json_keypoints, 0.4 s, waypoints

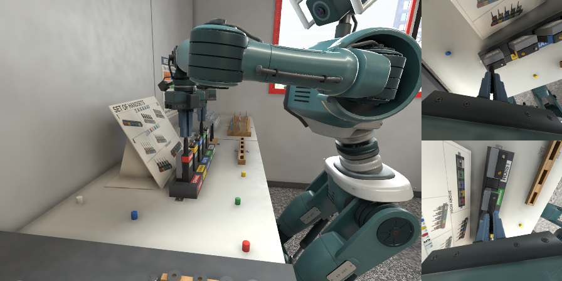R 455 -189 191, -1 1 -100, -91 -41 0, 8. L 453 81 192, 0 0 -100, -62 -78 0, 7. Base. Camera 288 727 346, 13 -96 -26, -99 -14 2
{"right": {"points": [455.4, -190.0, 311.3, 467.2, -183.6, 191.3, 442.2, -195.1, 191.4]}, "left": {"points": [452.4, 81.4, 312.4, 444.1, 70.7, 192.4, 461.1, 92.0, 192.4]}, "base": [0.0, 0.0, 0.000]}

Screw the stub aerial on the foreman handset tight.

{"right": {"points": [454.8, -190.2, 311.3, 475.7, -191.5, 191.3, 433.4, -187.2, 191.4]}, "left": {"points": [453.4, 81.4, 312.8, 446.2, 60.8, 193.0, 459.5, 101.0, 192.7]}, "base": [0.2, 0.1, 0.000]}
